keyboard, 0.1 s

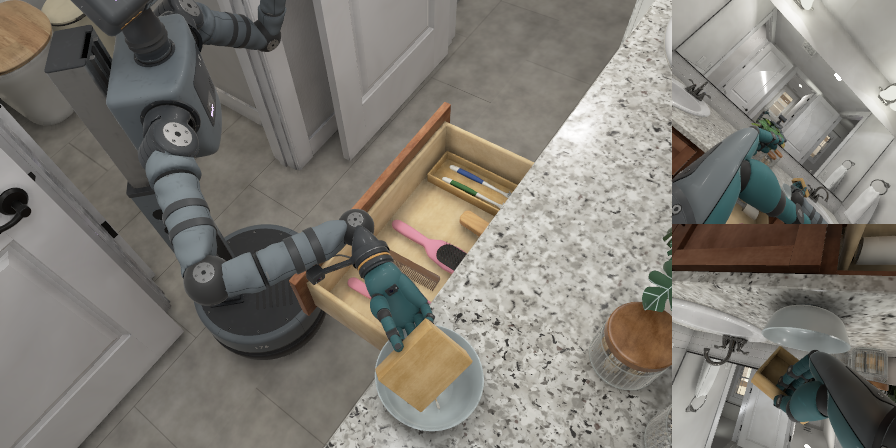R -13 793 279, 13 -48 -87, 48 79 -37, 0, tips 16 40 125, 22 55 126, 3 53 125, -12 50 122, -28 51 110. L -153 633 950, -11 -4 -99, -96 28 10, 96, tips 15 12 123, 21 -106 124, 4 -106 125, -13 -107 122, -28 -104 102. Camera 1158, -11 84 53, 99 14 0

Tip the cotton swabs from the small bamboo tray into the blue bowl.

R> w1
